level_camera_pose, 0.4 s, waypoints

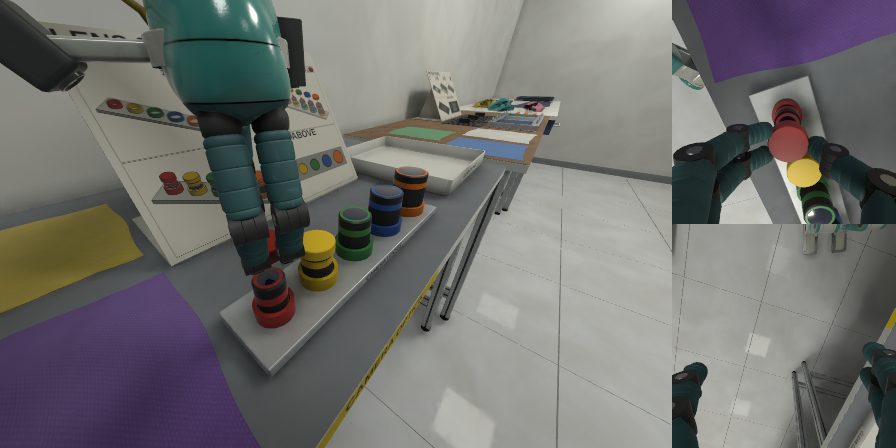R 382 -45 98, 0 100 1, -94 0 34, 126, tips 0 -75 146, 12 74 147, -12 74 147. L -57 104 146, 1 100 0, -47 0 88, 27, tips 0 28 146, 12 -17 146, -12 -16 147. Base. Head 20 32. Camera 210, 0 53 85, 100 0 0
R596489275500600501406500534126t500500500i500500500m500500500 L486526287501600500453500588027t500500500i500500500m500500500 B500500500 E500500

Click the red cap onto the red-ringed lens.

L486528286501600500453500588013t500490497i500507497m500506498 E499500
